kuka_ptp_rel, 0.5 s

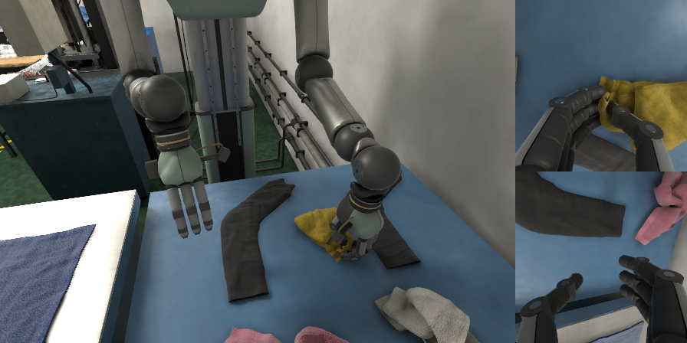R joints 1 2 -14 110 -9 -89 14, 525 -127 982, 37 6 -93, 92 14 37, 50, tips 0 -35 145, 23 32 146, 0 33 147, -23 33 146. L joints 21 -2 -4 67 4 -89 27, 578 204 860, -2 0 -100, -89 -46 2, 3, tips 0 13 145, 23 -3 146, 0 -7 148, -23 -1 146. Torso joints 935. Base. Camera 898 -68 1378, -77 15 -62, 21 98 -2

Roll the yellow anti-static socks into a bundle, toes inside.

R: PTP_REL {A1 -0.14, A2 0.04, A3 -0.01, A4 0.19, A5 0.00, A6 0.00, A7 0.01}
R: GRIP(50.0)
L: PTP_REL {A1 -4.45, A2 0.35, A3 -1.03, A4 8.99, A5 0.57, A6 -0.54, A7 0.34}
L: GRIP(0.0)
L: SET_thumb({thumb_x 0.0, thumb_y -10.6, thumb_z -6.7})
L: SET_index({index_x 0.0, index_y 5.9, index_z -3.1})
L: SET_middle({middle_x 0.0, middle_y 5.7, middle_z -3.1})
L: SET_ring({ring_x 0.0, ring_y 5.5, ring_z -2.7})
